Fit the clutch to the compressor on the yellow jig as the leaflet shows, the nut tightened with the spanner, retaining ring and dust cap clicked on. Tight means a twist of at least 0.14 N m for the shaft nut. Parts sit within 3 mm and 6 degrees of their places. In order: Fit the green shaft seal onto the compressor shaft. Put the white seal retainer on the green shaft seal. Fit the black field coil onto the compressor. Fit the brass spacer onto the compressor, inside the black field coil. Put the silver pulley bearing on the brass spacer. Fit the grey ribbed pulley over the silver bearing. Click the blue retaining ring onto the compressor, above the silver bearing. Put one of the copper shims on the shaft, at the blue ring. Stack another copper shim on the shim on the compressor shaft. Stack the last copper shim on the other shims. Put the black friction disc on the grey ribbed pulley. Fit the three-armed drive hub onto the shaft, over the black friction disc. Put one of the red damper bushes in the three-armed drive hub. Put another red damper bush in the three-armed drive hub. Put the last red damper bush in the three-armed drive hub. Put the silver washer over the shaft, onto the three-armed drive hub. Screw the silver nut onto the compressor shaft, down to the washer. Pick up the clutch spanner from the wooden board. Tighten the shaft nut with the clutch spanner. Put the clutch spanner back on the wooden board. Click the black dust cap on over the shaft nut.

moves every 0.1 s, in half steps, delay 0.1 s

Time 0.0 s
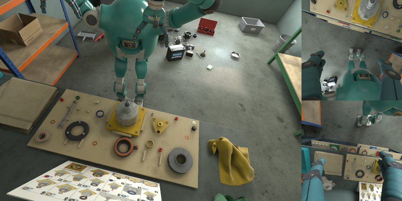C552 R413590434500600500600500501126t500425646i512574647m488574647e377563491 L514599410500600500400500500126t500575645i512426647m488426647e577565444

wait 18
L502502499500498500500t500499500i500501500m500501500
L506506500500492500500t500495500i500505500m500505500
L514514498500484500500i500505500m500505500
L522522497500476500500t500498500i500501500m500501500
L529528498500468500500t500492503i500506502m500506502
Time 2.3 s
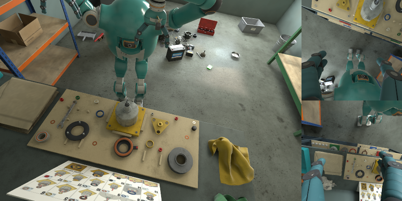C552 R413590434500600500600500501126t500425646i512574647m488574647e377563491 L517602410500600500401500489123t500571646i512431647m488431647e580566445

L532528496500464500500t500499500i500501500m500501500
L532528495500464500500t500494501i500505501m500505501
L532530495500464500500t500488502i500510502m500510502
L532530496500464500500t500503499i500498499m500498499e530522503
L532530496500464500500t500506498
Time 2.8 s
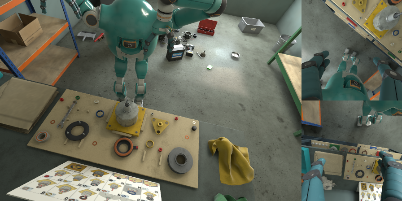C552 R413590434501600500600499501126t500425646i512574647m488574647e376563491 L526610409500600499410499456106t500561648i512438649m488438649e588570447

L534530496502464499500i500494498m500494498
L532530496502464499500
L530530495500464500500
L532530495499464498500
L532530496500464500500
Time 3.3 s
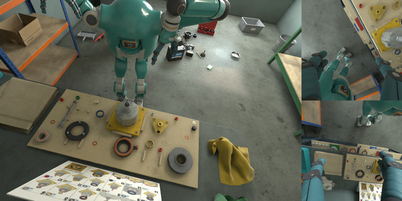C552 R413590434501600500600499501126t500425646i512574647m488574647e376562491 L534618407500600500430500429119t500569646i512432647m488432647e595574449

L532530496500464500500
L532530495500464500500
L532530496500464500500e523524508
L532530496500464500500
L532530496500464500500
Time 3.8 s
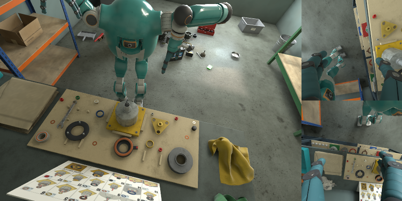C552 R413590434501600500600499501126t500425646i512574647m488574647e376563491 L543626406500600500457500410119t500569646i512432647m488432647e601580452

L532530496500464500500
L532530495500464500500
L532530495501464498500
L528528496501468498500
L526524496500470500500
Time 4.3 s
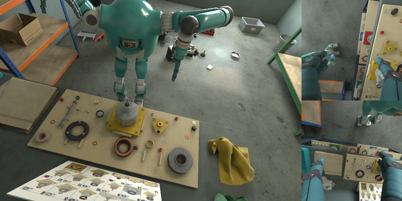C552 R413590434500600500600500501126t500425646i512574647m488574647e377563491 L551634405500600501489501401119t500569646i512432647m488432647e606584455

L520518498498478501500
L513512500500486500500
L506506500
L502502499500498500500
hold
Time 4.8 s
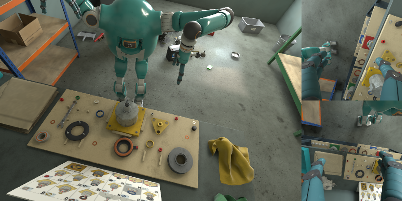C552 R413590434500600500600500501126t500425646i512574647m488574647e377563491 L555637404500600500501500400119t500569646i512432647m488432647e608586457

hold
hold
R498500499
R489502499499498498500
R479506498497496497500e485512507
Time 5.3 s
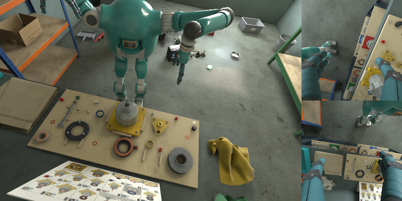C552 R412590434501600500600499501126t500425646i512574647m488574647e376563491 L555637404500600500501500400119t500569646i512432647m488432647e608586457

R470508497496494495500e480516510
R461512495496492495500e472522511
R454518493496490493500e465530509
R452524492495486491500e461538508
R450530488495484491500e457546503
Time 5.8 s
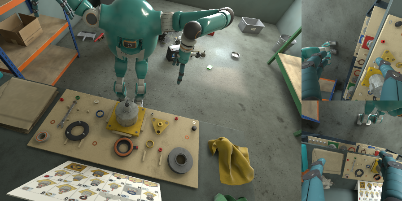C552 R402594432508600496599493510126t500425646i512574647m488574647e368570494 L554637404500600500501500400119t500569646i512432647m488432647e608586457

R449538484495480491500e458550498
R454548480495474491500e458554492
R464556478495470491500e459560483
R475560472496466493500
R486564467496460495500e469560461
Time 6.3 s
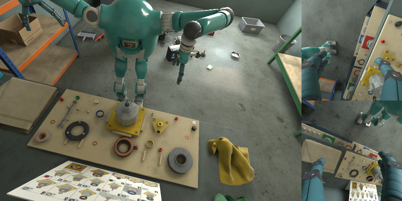C552 R391608426517598495593485535126t500425646i512574647m488574647e356586490 L554637404500600500501500400119t500569646i512432647m488432647e608586457

R499564463496456495500e475558453
R515564460497452497500
R528562456496450499500e493548437
R537558457495448504500e499540434
R547550461494446506500e508530431
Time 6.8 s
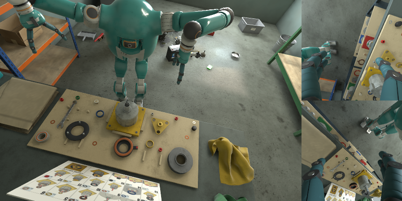C552 R396624415520598500568486572126t500425646i512574647m488574647e352599475 L554637404500600500501500400119t500569646i512432647m488432647e608585457

R552544463494446508500e515522431 L500500500
R555536467494448508500e520510435
R556528470495450510500e523506439
R553524474493454511500e527498444
R548518479493458512500e524494455
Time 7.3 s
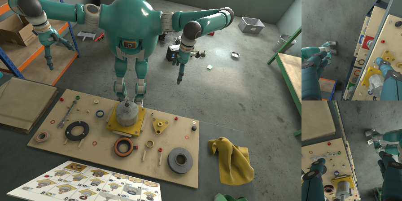C552 R410634406510599503527494596126t500425646i512574647m488574647e358603457 L554637404500600500501500400119t500569646i512432647m488432647e608585457

R541514483495464512500e525492459
R534512488495470510500e525490465
R526508490496476507500e518492476
R519504494497482505500e514492483
R513502496497488505500
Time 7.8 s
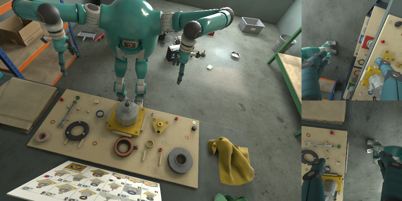C552 R419636403501600501501499600126t500425646i512574647m488574647e363600449 L554636404500600500501500400119t500569646i512432647m488432647e608585457

hold
hold
hold
hold
R500492500e499502498 L500492500e501502498
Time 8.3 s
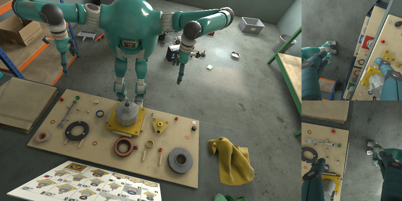C552 R419637403500600500499500600126t500425646i512574647m488574647e364600448 L554637404500600500501500400119t500569646i512432647m488432647e608585457

R500474500e500498494 L500474500e506504492
R501454502498500501500e504486493 L501456502498500499500e507498489
R501444502e505474496 L501444502e503490491
R501446502498500501500e507476496 L501446502e501492489
R500456500e507478496 L500456500e499490490
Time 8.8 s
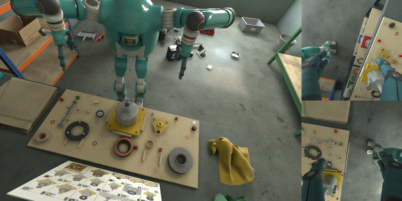C552 R419625403500600498499502600126t500425646i512574647m488574647e365596447 L554625405500600499501499400119t500569646i512432647m488432647e608585454

R499464498500500500500e506474500 L499466498e498486492
R499480498502500499500e506476505 L501480498e498492494
R499500496504500499500e504494501 L501500498502500501500e499510490
R501508498e503506497 L499508498e500514492
L499508498502500499500
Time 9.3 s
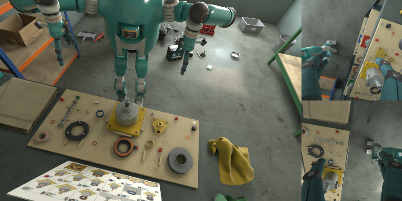C552 R419621403500600501499499600126t500425646i512574647m488574647e367593447 L555621404500600500501500400119t500569646i512432647m488432647e608585452

R500494500
hold
B501500500
B506503497
B516509491
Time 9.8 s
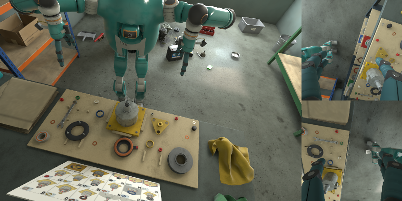C552 R419621403501600500499500600126t500425646i512574647m488574647e367593446 L554620404500600500501500400119t500569646i512432647m488432647e608585451

B528515485
B539520480
B547523475
B553526472
B557528470
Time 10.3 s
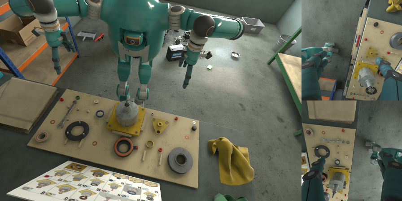C552 R421621387500600500507500600126t500425646i512574647m488574647e372593435 L556621377500600500493500400119t500569646i512432647m488432647e613584420

B558529469
B557529469
B555528470
B550525473
B543521477
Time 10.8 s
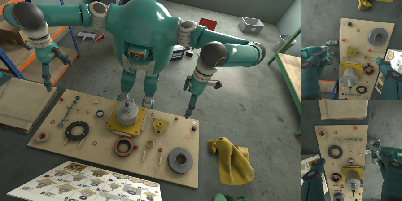C552 R422621364500600500518500598126t500425646i512574647m488574647e378593418 L555621339500600500482500402119t500569646i512432647m488432647e616584376

B534517482
B524512487
B512506493
hold
hold
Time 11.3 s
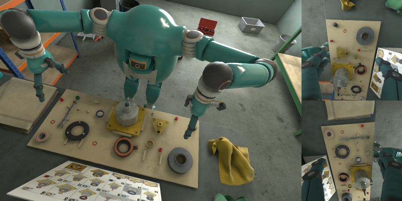C552 R421621356500600500522500597126t500425646i512574647m488574647e380593411 L553621326500600500478500403119t500569646i512432647m488432647e616584360

hold
hold
hold
hold
hold
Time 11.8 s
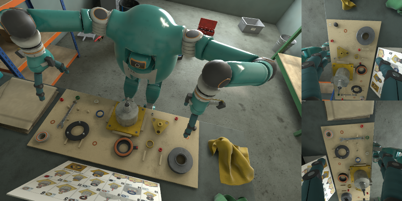C552 R421621356500600500522500598126t500425646i512574647m488574647e380593411 L553621326500600500478500403119t500569646i512432647m488432647e616584361

R499504502500498500500t500504500i500496500m500496500 L500504500t500495500i500504500m500504500
R501508504500496500500t500512500i500488500m500488500e497492509 L499512498t500487500i500512500m500512500
R500514508500492500500e494492514 L499520496500498500500i500512500m500512500
R500518513500490500500t500510499i500490499m500490499e491494519 L498526494t500492500i500511500m500511500
R498526515500486500500t500507500i500489500m500489500e491492524 L498534492500498500500t500496500i500511500m500511500
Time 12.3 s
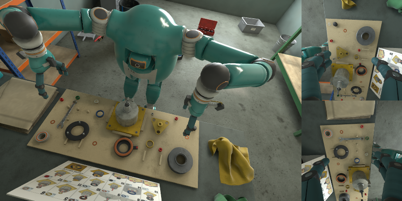C552 R421624358500600500517500599106t500438646i512561647m488561647e379592414 L553625326500600500479500402094t500556646i512445647m488445647e616586360

R499528517500484500500t500506500i500489500m500489500e491488526 L497536490500498500500t500496500i500512499m500512499
R499532519500482500500t500506500i500488500m500488500e491492526 L497544490500496500500t500495500i500511495m500511495
R499532519500482500500t500506500i500489498m500489498e490506522 L499546490t500493500i500512489m500512489
R499530519500482500500t500507500i500488493m500488493e490508522 L497544490498496501500t500491498i500513485m500513485
R499534519500480500500t500508500i500488487m500488487 L497548490t500491494i500504493m500504493
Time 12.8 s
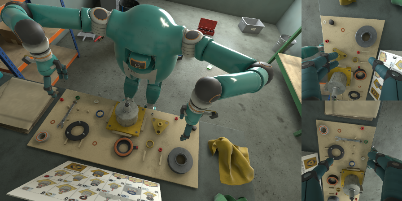C552 R421632363500600500501500600078t500447646i512542644m488542644e376591420 L552636323500600500481500402065t500547645i512465636m488465636e616590359

R499532519500480500500t500509498i500488487m500488487 L497546490500498500500t500491491i500503494m500503494
R499534519502482499500t500509494i500489491m500489491 L497548490500498500500t500490488i500502497m500502497
R498532520500482500500t500509491i500490496m500490496 L497546490500496500500t500489492i500501499m500501499
R499532519500482500500t500510487i500491498m500491498 L499546490500496500500t500489499i500507498m500507498
R499534519500482500500t500511489 L497546490500496500500t500502501i500501500m500501500
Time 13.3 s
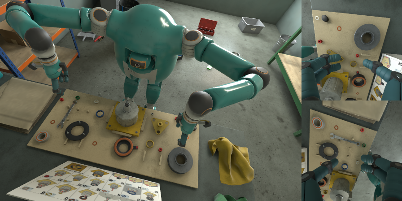C552 R421641368500600500483500599044t500463636i512525631m488525631e374593426 L551649320500600500484500401044t500531633i512470631m488470631e616595358

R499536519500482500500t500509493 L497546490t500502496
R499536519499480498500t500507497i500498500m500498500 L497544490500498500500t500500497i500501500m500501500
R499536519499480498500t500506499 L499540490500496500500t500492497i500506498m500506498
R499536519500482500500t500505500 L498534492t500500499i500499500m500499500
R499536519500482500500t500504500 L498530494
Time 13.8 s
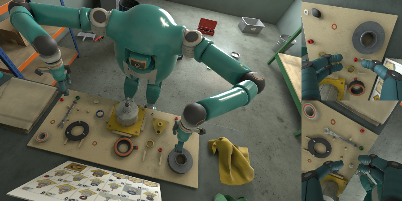C552 R421650373500600500466500594029t500475629i512521630m488521630e373595431 L550660318500600500487500401037t500528630i512474630m488474630e614600357

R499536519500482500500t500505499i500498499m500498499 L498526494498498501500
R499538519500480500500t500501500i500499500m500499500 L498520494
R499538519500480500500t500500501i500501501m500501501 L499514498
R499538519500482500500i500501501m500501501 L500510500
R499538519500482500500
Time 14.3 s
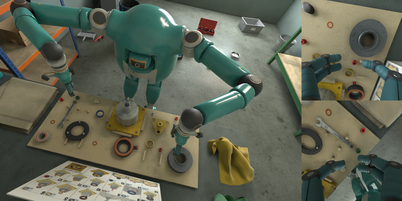C552 R420661378500600500450500587026t500478629i512521631m488521631e372596435 L550665317500600500488500401045t500532630i512470630m488470630e614603356

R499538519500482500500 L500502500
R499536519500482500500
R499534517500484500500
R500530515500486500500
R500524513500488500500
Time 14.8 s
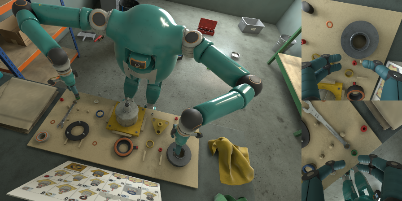C552 R420670382500600500437500578026t500478630i512521631m488521631e371598438 L550665317500600500488500401045t500532630i512470630m488470630e614603356

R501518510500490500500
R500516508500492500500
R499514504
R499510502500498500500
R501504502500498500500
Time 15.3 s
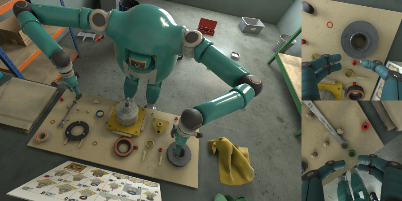C552 R420674384500600500432500574026t500478630i512521631m488521631e371599438 L550665317500600500488500401045t500532630i512470630m488470630e614603356

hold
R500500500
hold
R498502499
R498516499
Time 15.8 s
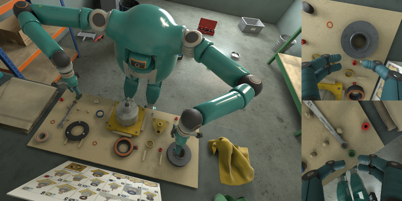C552 R420675384500600500432500573026t500478630i512521631m488521631e371599438 L550665317500600500488500401045t500532630i512470630m488470630e614603356

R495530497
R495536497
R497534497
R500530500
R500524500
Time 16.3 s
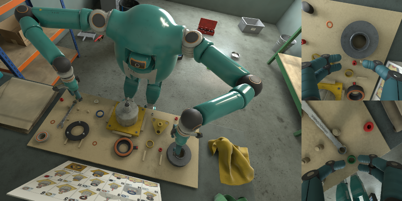C552 R419683384500600500432500573026t500478630i512521631m488521631e371604437 L550665317500600500488500401045t500532630i512470630m488470630e614603356

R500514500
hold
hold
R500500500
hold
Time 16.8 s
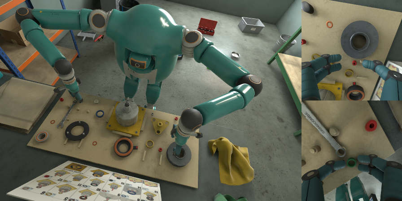C552 R419685384500600500432500573026t500478630i512521631m488521631e371605437 L550665317500600500488500401045t500532630i512470630m488470630e614603356

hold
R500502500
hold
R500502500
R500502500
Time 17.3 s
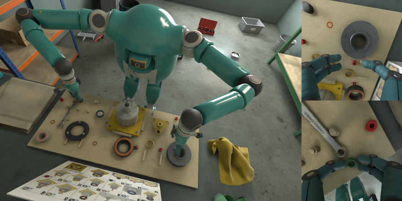C552 R419685384500600500432500573026t500478630i512521631m488521631e371605437 L550665317500600500488500401045t500532630i512470630m488470630e614603356

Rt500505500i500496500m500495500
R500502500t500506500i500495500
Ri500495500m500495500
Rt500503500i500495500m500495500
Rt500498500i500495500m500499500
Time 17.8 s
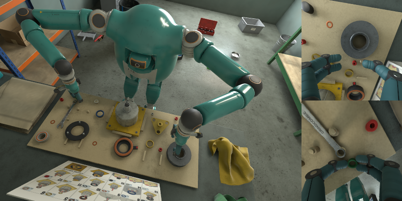C552 R419686384500600500432500573016t500483630i512515631m488516631e371605437 L550665317500600500488500401045t500532630i512470630m488470630e614603356

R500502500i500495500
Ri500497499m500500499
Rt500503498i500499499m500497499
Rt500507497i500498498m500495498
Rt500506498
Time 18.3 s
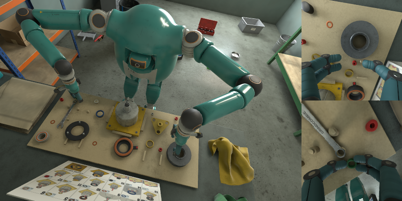C552 R419686384500600500432500573014t500482629i512512630m488515631e371605437 L550665317500600500488500401045t500532630i512470630m488470630e614603356

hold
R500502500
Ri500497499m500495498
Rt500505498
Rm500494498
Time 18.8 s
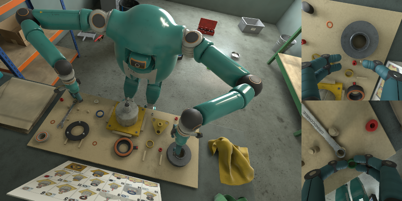C552 R419686384500600500432500573014t500483629i512512630m488515631e371606437 L550665317500600500488500401045t500532630i512470630m488470630e614603356

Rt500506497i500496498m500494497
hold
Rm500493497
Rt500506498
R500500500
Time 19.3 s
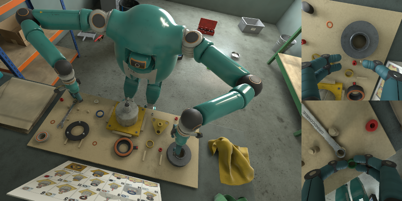C552 R419686384500600500432500573014t500483629i512512630m488515631e371606437 L550665317500600500488500401045t500532630i512470630m488470630e614603356

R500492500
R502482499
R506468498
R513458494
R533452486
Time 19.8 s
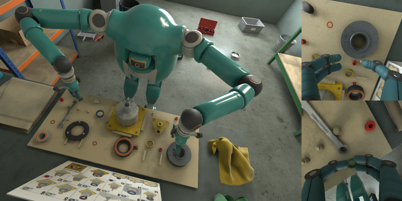C552 R421680383500600500432500573013t500483629i512512630m488515631e371603437 L550665317500600500488500401045t500532630i512470630m488470630e614603356

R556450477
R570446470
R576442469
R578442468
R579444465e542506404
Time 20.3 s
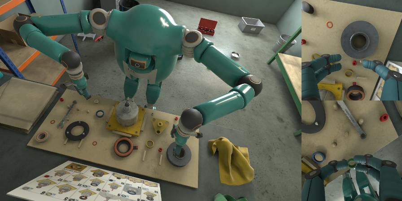C552 R439665376500600500432500573013t500483629i512512630m488515631e376608417 L550665317500600500488500401045t500532630i512470630m488470630e614603356

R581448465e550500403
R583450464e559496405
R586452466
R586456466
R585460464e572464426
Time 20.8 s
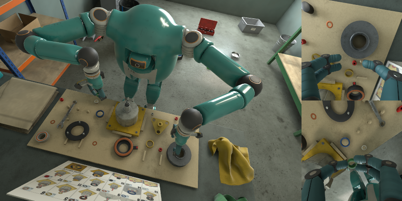C552 R462651366500600500432500573013t500483629i512512630m488515631e392607392 L550665317500600500488500401045t500532630i512470630m488470630e614603356

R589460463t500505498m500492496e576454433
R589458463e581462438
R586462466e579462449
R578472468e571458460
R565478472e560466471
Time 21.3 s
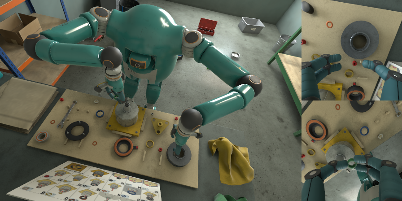C552 R485641357500600500432500573013t500483629i512512630m488515631e413595377 L550665317500600499488499401045t500532630i512470630m488470630e614603356

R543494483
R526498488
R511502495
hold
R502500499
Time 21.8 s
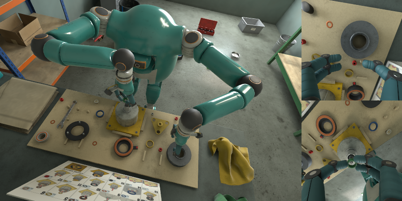C552 R491640354500600500432500573013t500483629i512512630m488515631e420594374 L550665317500600500488500401045t500532630i512470630m488470630e614603356

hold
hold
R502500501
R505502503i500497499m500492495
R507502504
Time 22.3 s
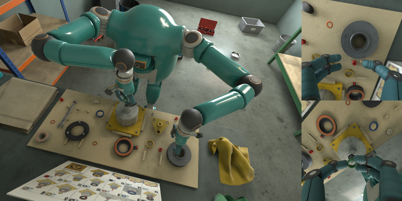C552 R492640354500600500432500573013t500483629i512512630m488515631e420594373 L550665317500600500488500401045t500532630i512470630m488470630e614603356

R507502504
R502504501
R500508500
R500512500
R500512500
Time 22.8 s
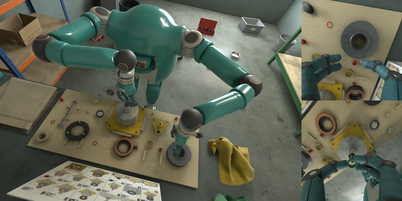C552 R493642355500600500432500573013t500483629i512512631m488515631e421595373 L550665317500600500488500401045t500532630i512470630m488470630e614603356

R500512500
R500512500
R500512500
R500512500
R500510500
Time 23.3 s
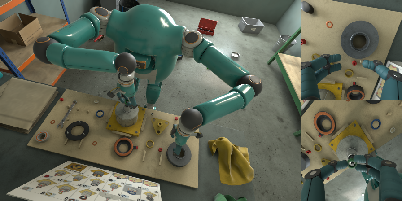C552 R493645355500600500432500573013t500483629i512512631m488515631e420597373 L550665317500600500488500401045t500532630i512470630m488470630e614603356

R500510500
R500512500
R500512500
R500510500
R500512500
